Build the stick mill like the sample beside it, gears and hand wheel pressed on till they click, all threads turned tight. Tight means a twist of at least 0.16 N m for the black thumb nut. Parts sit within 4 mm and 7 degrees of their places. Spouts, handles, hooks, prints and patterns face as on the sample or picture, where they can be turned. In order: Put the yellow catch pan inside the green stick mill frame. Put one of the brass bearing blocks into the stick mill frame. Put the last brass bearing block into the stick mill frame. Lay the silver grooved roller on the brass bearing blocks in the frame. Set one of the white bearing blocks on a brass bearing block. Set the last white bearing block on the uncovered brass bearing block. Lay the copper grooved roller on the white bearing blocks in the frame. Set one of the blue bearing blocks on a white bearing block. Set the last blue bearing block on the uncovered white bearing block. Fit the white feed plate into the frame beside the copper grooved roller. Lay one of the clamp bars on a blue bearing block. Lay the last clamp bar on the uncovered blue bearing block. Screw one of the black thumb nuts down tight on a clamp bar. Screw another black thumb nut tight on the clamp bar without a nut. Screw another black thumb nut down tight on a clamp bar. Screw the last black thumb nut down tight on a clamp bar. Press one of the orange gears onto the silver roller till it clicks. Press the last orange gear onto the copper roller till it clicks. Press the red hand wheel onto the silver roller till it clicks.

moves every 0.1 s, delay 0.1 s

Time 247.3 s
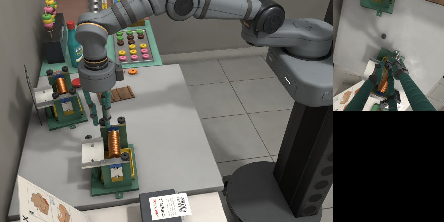C540 R453670445497600499523502597027e509583466

R500500500499546499500
R500500500498557499500
R500500500498560499496
R500500500498560499500
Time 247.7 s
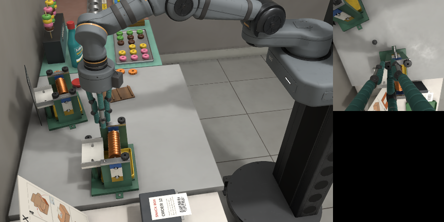C540 R453670445497600499581503559021e509583466

R500500500498559499500e500502502
R500500501497559499500
R500500501496559499500
R500500501496559500500
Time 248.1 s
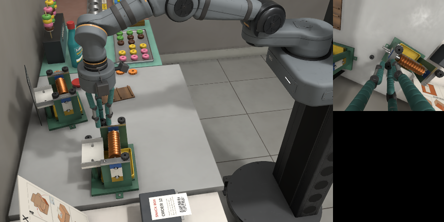C540 R453670445497600501599503485021e509583465

R500500501497559500500
R500500501497560499500
R500500501497559499500
R500500501497559499500
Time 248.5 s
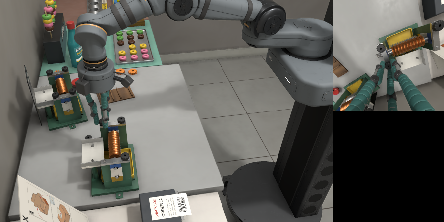C540 R453670445497600500540501408021e509582465

R500500501498560500500
R500500501498560500500
R500500501498560499500
R500500501497559499500
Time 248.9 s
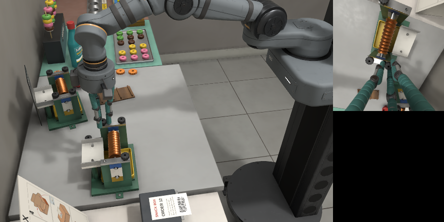C540 R453670445497600500463499407021e509581464

R500500501497559499500e500499502
R500500501498559499500
R500500501498559499500
R500499501497559499500
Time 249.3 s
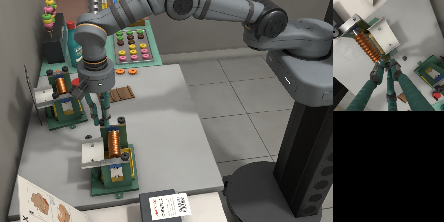C540 R453670445497600500402497481021e509581463

R500499501497559499500
R500499501498559499500
R500499500498559499500
R500499500498560500500e500497501
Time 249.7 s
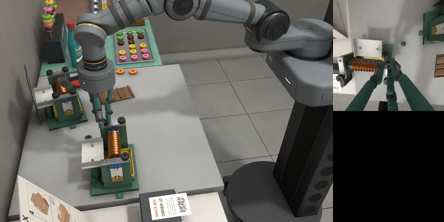C540 R453670445498600500424498565021e509580462

R500499501498555500500
R500499501498534500500
hold
R500499501499502500500
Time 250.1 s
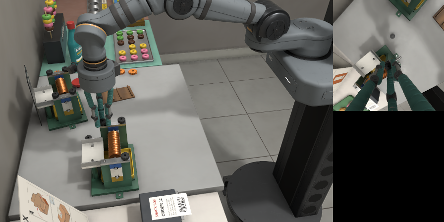C540 R453670445497600500478500598021e509580461

hold
R500499501499500500510
R500499501499499500506
R500499500500494500500
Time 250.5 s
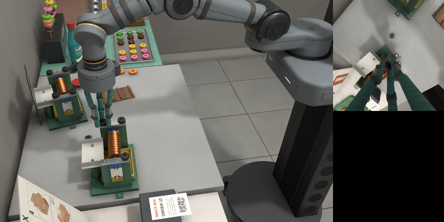C540 R453670445498600499479500598022e509580461

R500500499501474501500
R500501498501453501500
R500500499501443501500
R500500501501442501500
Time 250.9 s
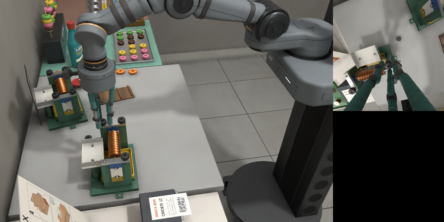C540 R453670445497600499436499577027e509580462

R500500500502441501500
R500500499502440501500
R500500499502441500500
R500500501502441500500
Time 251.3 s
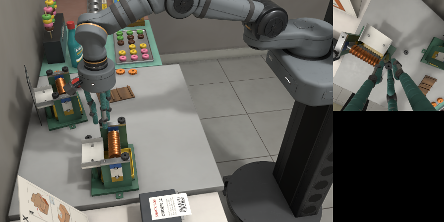C540 R453670445497600499400497497027e509580463

R500500500501441501500
R500500501501441501500
R501500500502441500500
R500500500502441501500
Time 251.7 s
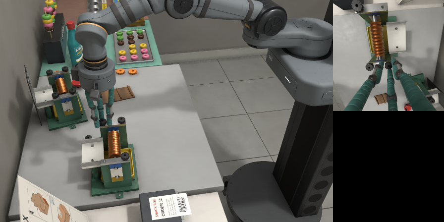C540 R453669445497600499440497420027e509581464

R500500499501441501500
R500500500501441500500
R500500500502441500500
R500501500502441501500
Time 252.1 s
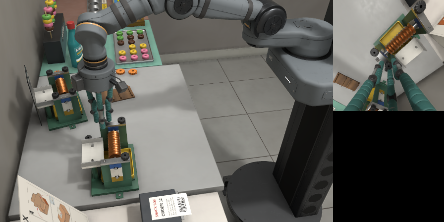C540 R453669445497600499514499401027e509581465

R500500500502440501500
R500499500502441501500
R500500500502441501500
R500500501502441500500
